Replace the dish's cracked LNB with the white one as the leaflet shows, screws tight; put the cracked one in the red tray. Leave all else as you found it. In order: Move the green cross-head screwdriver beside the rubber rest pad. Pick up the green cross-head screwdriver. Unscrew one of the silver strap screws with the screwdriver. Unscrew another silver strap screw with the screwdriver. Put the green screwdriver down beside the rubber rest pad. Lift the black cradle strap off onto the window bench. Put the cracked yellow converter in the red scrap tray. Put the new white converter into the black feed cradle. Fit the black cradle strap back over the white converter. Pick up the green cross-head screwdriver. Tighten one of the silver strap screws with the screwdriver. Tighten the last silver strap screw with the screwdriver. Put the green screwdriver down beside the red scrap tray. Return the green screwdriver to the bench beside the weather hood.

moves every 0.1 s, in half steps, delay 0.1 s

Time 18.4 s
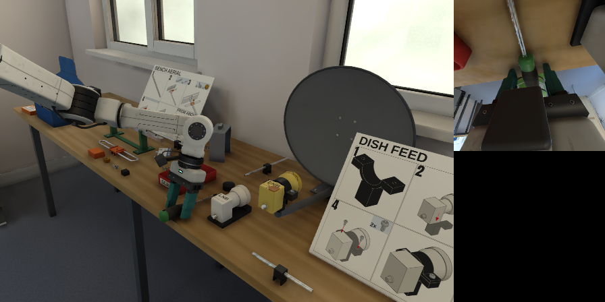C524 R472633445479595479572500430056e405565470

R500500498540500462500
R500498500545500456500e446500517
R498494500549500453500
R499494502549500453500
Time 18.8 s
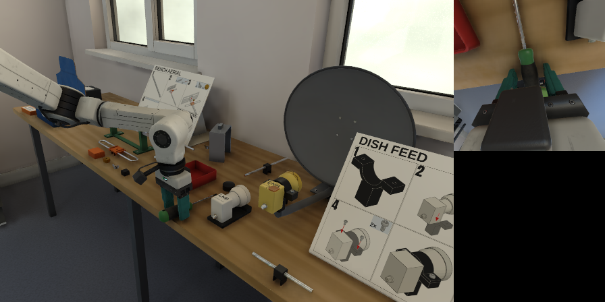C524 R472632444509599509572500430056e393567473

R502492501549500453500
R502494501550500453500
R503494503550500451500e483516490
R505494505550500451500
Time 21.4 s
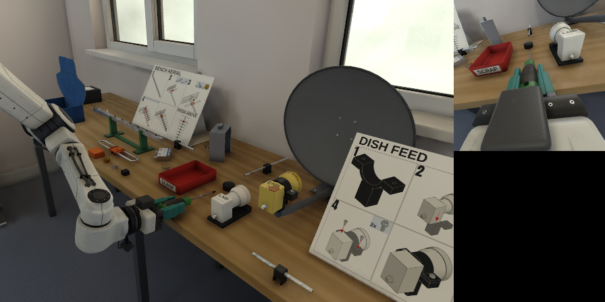C524 R473624445569515571571503430033e387578465

R500390490485508549500e504440550
R502382489484512555500e510446541
R508382492483516559500e517458529
R511384495483520559500e536456522
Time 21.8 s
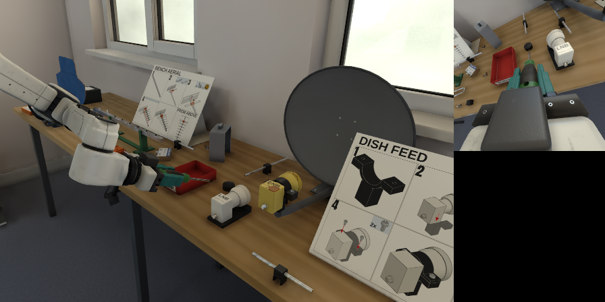C524 R473601444561548563562519424033e388567475

R518390498485528559500e557438525
R525394500488536561500e571420528
R537396501493548563500e580400526
R550396502497562564500
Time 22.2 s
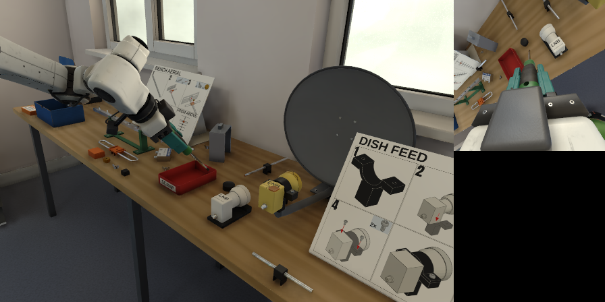C524 R477578443545577545531533411033e398554480

R560400502496576563500
R566404501496588561500
R567418498498594554500e563362495
R567430494498596544500
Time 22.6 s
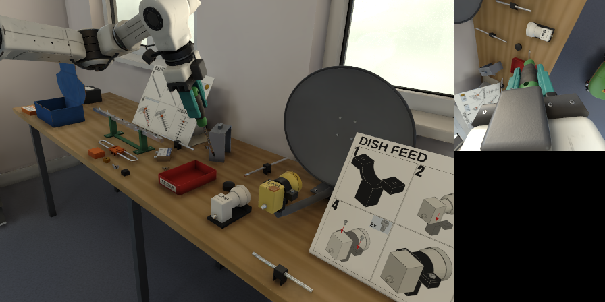C524 R490558444524595522462530413033e414530482

R566446492498598535500
R567464486499602529500
R565476480501606522500
R566484476502608516500
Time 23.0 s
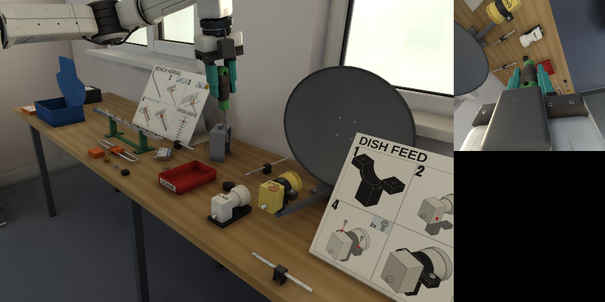C524 R504548442510599509408512463033e428512477

R566490474503608512500e549432455
R563492473502606510500e545436454
R562488475500604508500e551470447
R562494475498604509500e552494442
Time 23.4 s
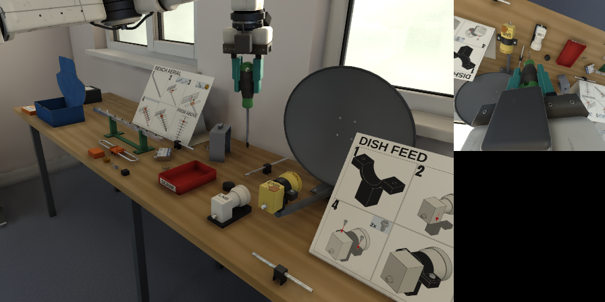C524 R518546436505600504408503539033e439502467

R555492479498594507500e552492440
R547492481497578505500e544496444
R534496486499558504500e531496456
R522498491500540502500
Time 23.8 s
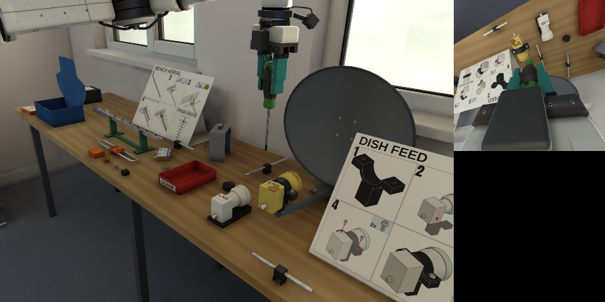C524 R529544431500600500449500586033e450501454

R512498497500522500500
R504498499
R500498500
hold
R500500500
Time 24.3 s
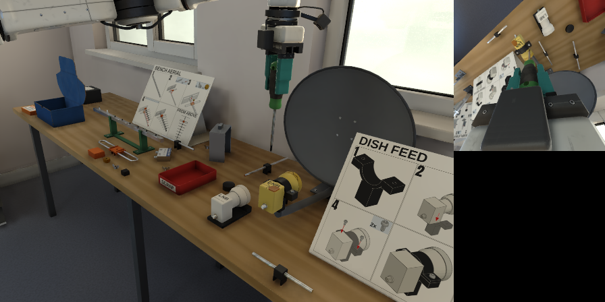C524 R531544431500600500461500592033e452500450

R500518500500508500500
R502540500500520500500
R502558500500528500500
R502566500500532500500
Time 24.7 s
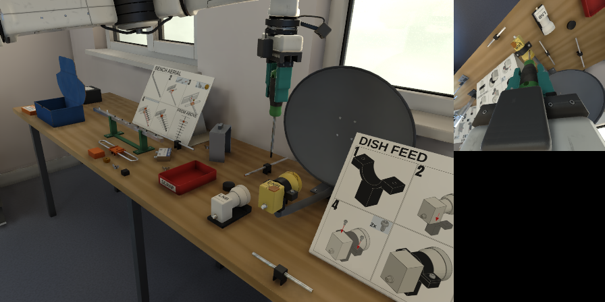C524 R531550431500600500470500596033e452503450

R502560500500528500500
R500548500500522500500
R500530498500512500500
R500514500500506500500
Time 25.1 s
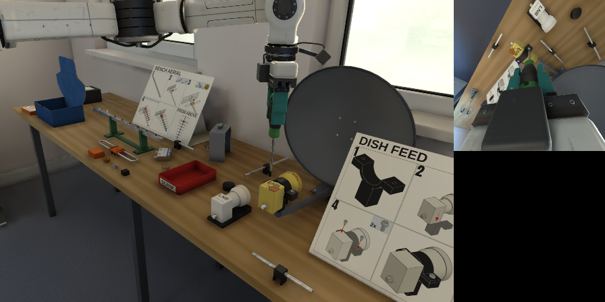C524 R532562431500600500489500599033e452510451

R500504498
hold
hold
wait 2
R500506500
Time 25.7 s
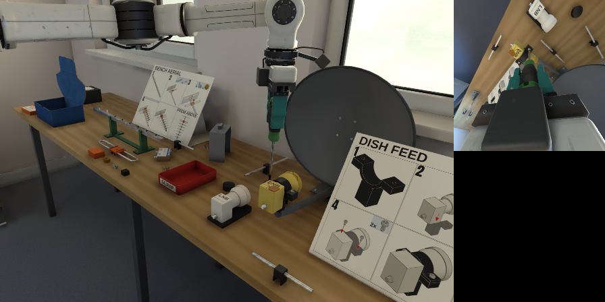C524 R532563430500600500490500600033e452511451

R500512500500492498500e499500504
R500510502500452498500e497498505
R500508502500406500500e500504502
R500508502500384500500e500508502
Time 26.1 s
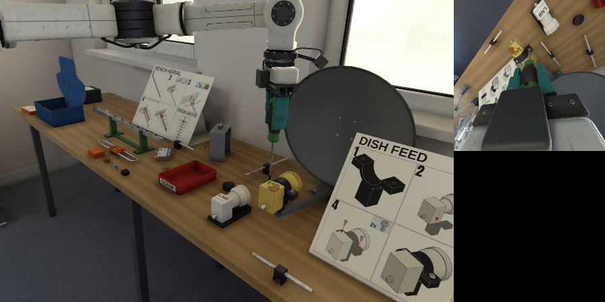C524 R532564431500600500467500594033e452511452

R500508500500380500500e500506502
R498506500500380500500e499504502
R498506500500378500500
R498506500500378500500
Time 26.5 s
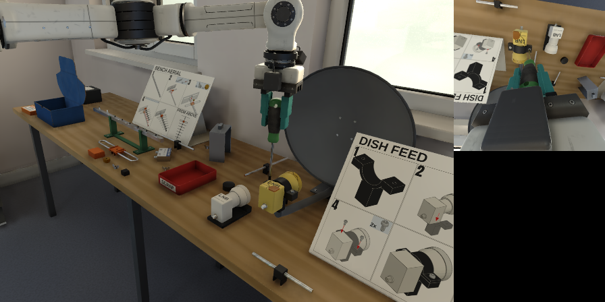C524 R532564431500600500406500535033e452511452

R498506500498380500500e500504502
R500506500498380500500
R500506500500380500500
R500506498500380500500
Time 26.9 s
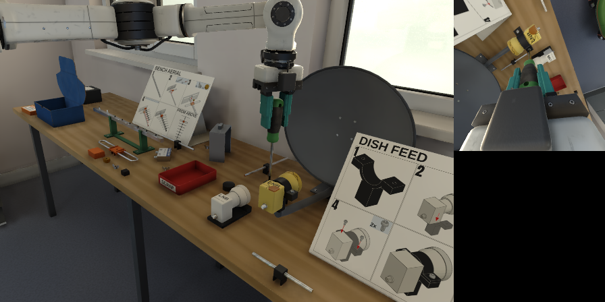C524 R531564431500600500408500460033e452512452

R498506500500378498500e499504504
R500506500500378498500
R500506500500380500500
R500506498500380500500e499504502
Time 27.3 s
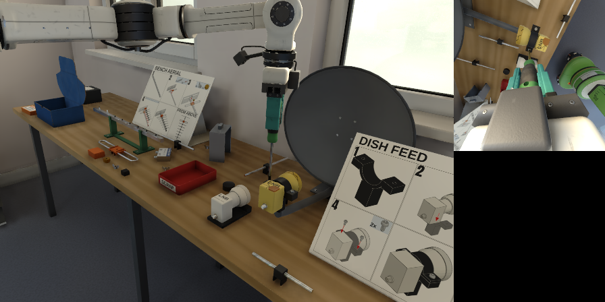C524 R531564431500600500484500401033e452513452

R500506498500380498500
R500506500500380500500
R500506500500378500500
R500506498500378500500e497504503
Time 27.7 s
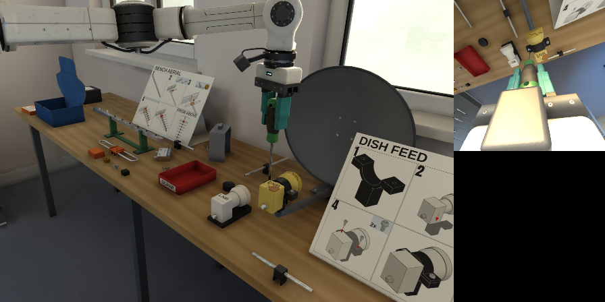C524 R531564431500600500565500424033e452513452

R500506500500380500500
R502506500500380500500
R502506500500380500500e498508500
R502506500500380500500
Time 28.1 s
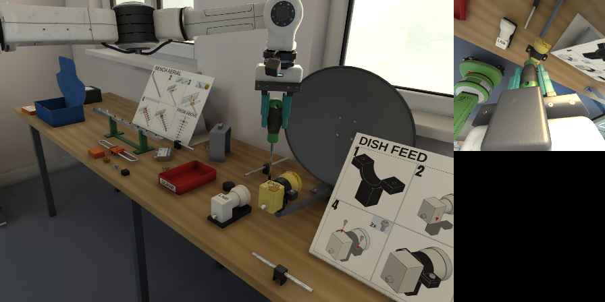C524 R531564430500600500600500503033e452514452

R502506500500380500500e498506500
R502506500500378500500
R502506500500386498500
R500506500500428498500e499502504
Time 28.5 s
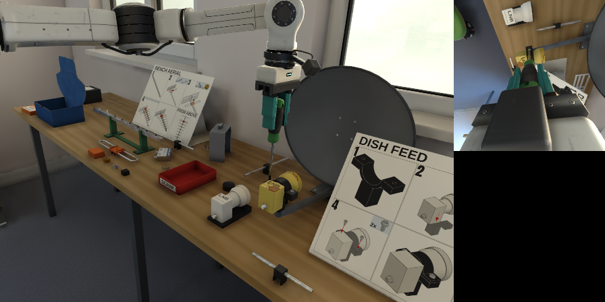C524 R531564430500600500562500579033e452515451

hold
R500506500500494500500
hold
R500506500
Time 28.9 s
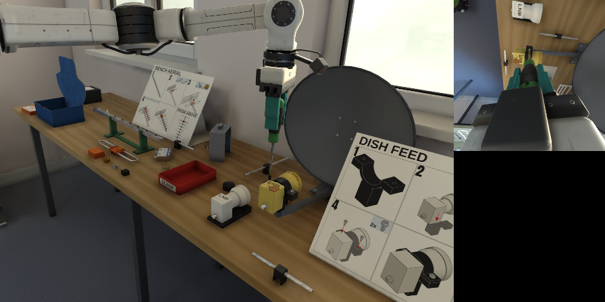C524 R532564430500600500543500590033e452514451

R500504500500510500500
R500492500500552500500
R498480500500596500500
R498480500500618498500
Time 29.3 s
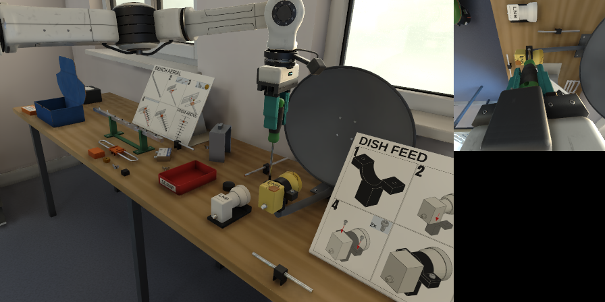C524 R532563430500600500564500576033e452514451

R498490499500620498500e499488504
R498500499500620500500e499490504
R498500500502622500500
R500500500500622500500
